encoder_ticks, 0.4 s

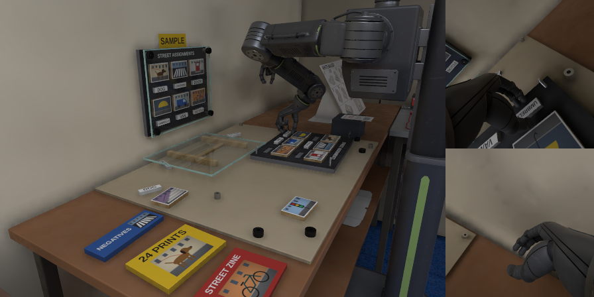R joints 107 66 -111 112 60 -63 66, 544 -301 202, 0 0 -100, 98 -18 0, 24, tips 13 21 104, 20 57 105, 6 58 105, -8 34 55, -18 33 50. L joints 93 -9 -123 111 49 -81 134, 363 -100 44, 0 -1 -100, -100 -1 0, 26, tips 13 -19 105, 20 -57 105, 6 -57 105, -8 -34 53, -18 -33 49. Torso joints 722. Base. Camera -80 1068 394, 51 -80 -32, -85 -53 -2
3269,2794,780,3327,2735,1327,2804,24,13,21,104,20,57,105,6,58,105,-8,34,55,-18,33,50,3102,1943,651,3306,2603,1123,3572,26,13,-19,105,20,-57,105,6,-57,105,-8,-34,53,-18,-33,49,722,0,0,2048

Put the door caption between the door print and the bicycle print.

3272,2793,777,3326,2736,1327,2804,24,13,21,104,20,56,105,6,58,105,-8,34,55,-18,33,50,3146,2078,674,3290,2578,1260,3353,25,13,-20,104,20,-57,105,6,-58,105,-8,-34,55,-18,-33,50,722,0,0,2048
